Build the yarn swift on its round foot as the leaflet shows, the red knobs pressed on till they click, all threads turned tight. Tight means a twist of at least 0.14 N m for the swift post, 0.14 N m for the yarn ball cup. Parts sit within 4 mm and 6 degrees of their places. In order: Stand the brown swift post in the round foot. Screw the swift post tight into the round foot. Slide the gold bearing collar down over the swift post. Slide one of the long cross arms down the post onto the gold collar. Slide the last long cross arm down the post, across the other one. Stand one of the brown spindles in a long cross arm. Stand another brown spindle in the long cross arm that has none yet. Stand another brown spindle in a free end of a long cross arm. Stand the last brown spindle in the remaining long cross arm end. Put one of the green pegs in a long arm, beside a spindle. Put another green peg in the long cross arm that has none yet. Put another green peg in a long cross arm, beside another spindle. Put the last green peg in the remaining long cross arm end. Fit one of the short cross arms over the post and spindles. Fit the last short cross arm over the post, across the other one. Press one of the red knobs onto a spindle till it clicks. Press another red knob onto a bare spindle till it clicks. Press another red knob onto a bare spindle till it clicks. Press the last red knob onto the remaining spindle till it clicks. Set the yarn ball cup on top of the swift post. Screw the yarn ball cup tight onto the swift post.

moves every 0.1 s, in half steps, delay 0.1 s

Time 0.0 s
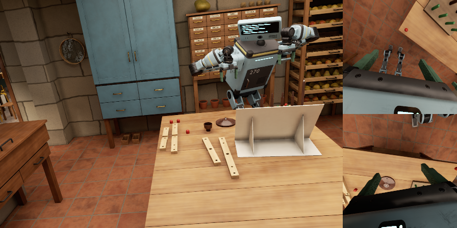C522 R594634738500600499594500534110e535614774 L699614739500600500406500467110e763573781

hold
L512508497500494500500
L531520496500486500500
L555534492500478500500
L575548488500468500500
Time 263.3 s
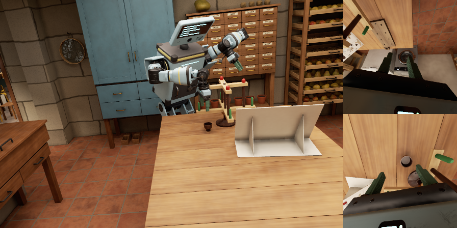C522 R536652644500600504468496595084e463596667 L614615726552582476544499590040e633561801

R506566516497410501500
R510560521497410501500e504524501
R513556523498414499500e507520500
R511548522498420499500e507520500
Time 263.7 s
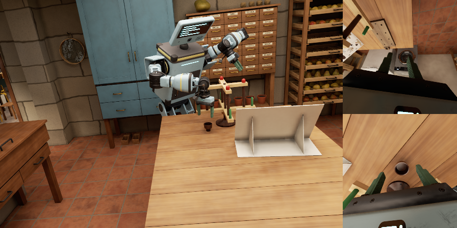C522 R537666647499600501416499554084e464602667 L614615726552582476544499590040e633561801

R509534516498442499500e506516502
R504516508500474500500
hold
R500502500500500500500
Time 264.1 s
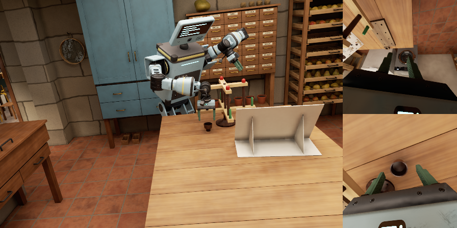C522 R539673651500600500401500514084e465606667 L614615726552582476544499590040e633561801

hold
R501506503
R507520507501500498500
R509534508
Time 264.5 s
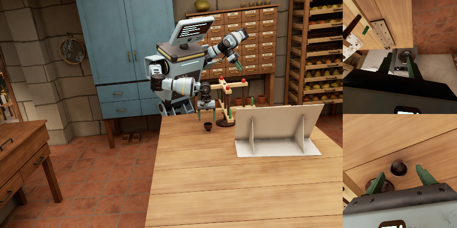C522 R539675652500600500401500514084e465606667 L614615726552582476544499590040e633561801

R507544507499500497500
R504546505
R501542503
R500528500500500500467
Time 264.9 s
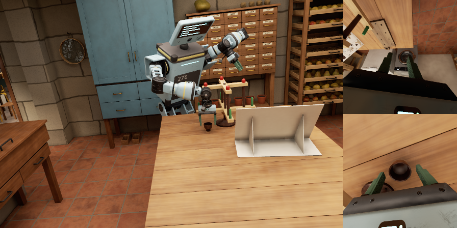C522 R541684653502600500401501514084e466611668 L614615726552582476544499590040e633561801

hold
R500502500
hold
hold
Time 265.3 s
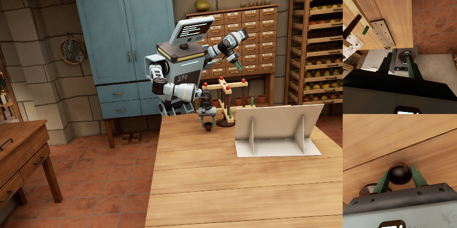C522 R541687653501600501401501514056e467613668 L614615726552582476544499590040e633561801

hold
R498490499
R498470499
R502442497500494500500e496466495
R505416493501482498500e495454494
R506394487501472498500e493450495
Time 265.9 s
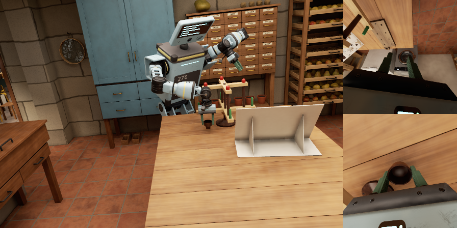C522 R541680653502600500401502512056e466609667 L614615726552582476544499590040e633561801

R506384487501468498500e497448498
R511382491498464499500e504446501
R519384496498458499500e517448504
R529388508499454502500e532450507
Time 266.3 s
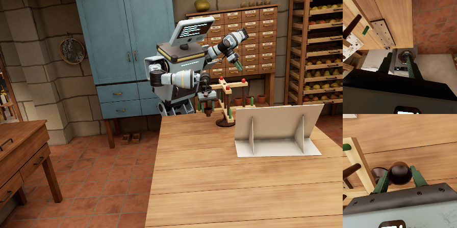C522 R542656650503600500401503488056e465598667 L614615726552582476544499590040e633562801

R536392515498450503500e541450511
R541400525498446503500e546450514
R546400536499444504500
R549412548499444504500
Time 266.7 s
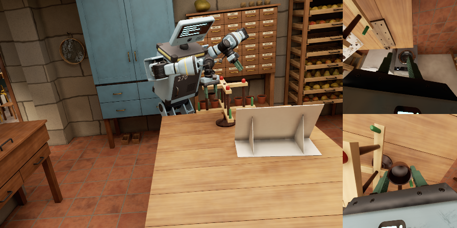C522 R550632653502600500412502452056e473587669 L614615726552582476544499590040e633561801

R553418558499446504500
R554430566499448504500
R560440572501450503500e561464535
R553458568502458501500e552472533
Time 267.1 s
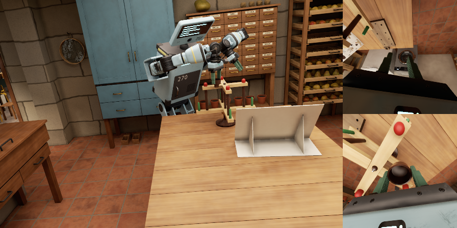C522 R561614665499600499439499421056e487578675 L614615726552582476544499590040e633561801

R543474554501470498500
R528488534501482498500
R511494515
hold
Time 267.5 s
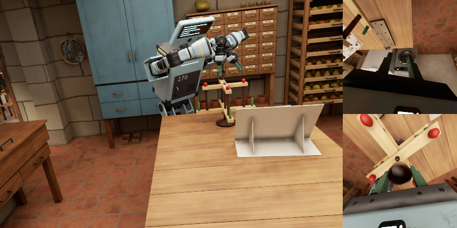C522 R570608677500600500460499408056e496574680 L615615726552582476544499590040e633562801

hold
R513512492503500499500
R523522487504500498500
R517520490
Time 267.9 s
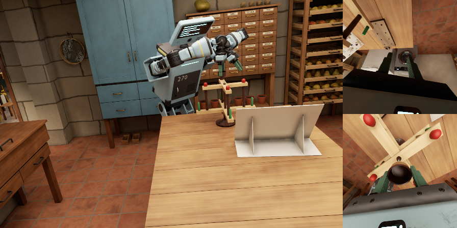C522 R571608677500600501461501408056e498574681 L614615726552582476544499590040e633562801

R506514495
R501512498
R500512500
R500512500
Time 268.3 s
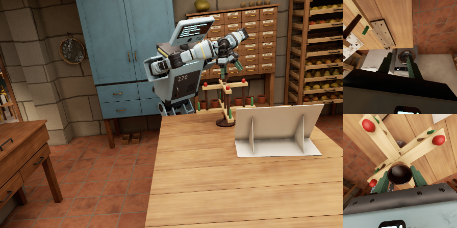C522 R574612675501600502461502408056e499577681 L614615726552582476544499590040e633562801

R500510500
R500506500
hold
hold
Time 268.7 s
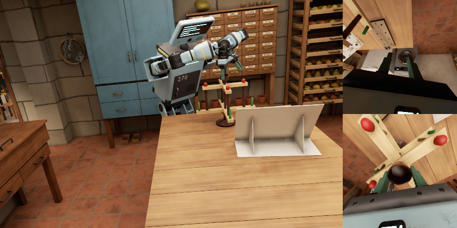C522 R574613676501600501461502408056e499578681 L614615726552582476544499590040e633562801

hold
R498506499500550500500e496492499
R500504500500598500500
R500504500500616500500
R500504500502618501500e499492502
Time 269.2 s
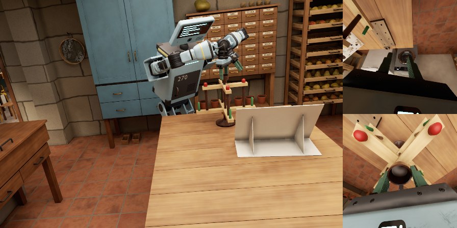C522 R574613676501600502431502428056e498576681 L614615726552582476544499590040e633561801

R500504500502618501500
R500504500500618500500
R498504499499618502500e499492502
R499504497500618500500
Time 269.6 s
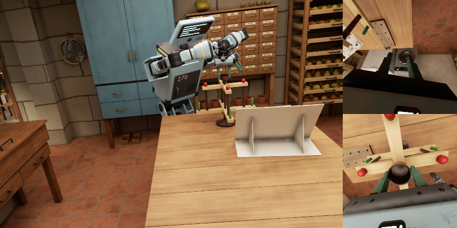C522 R574614676502600502400501507055e498575681 L614615726552582476544499590040e633561801

R498502499502618501500e499488504 Le499498502
R498502499502616501500
R498502499500618500500e499486504
R498502499500618500500
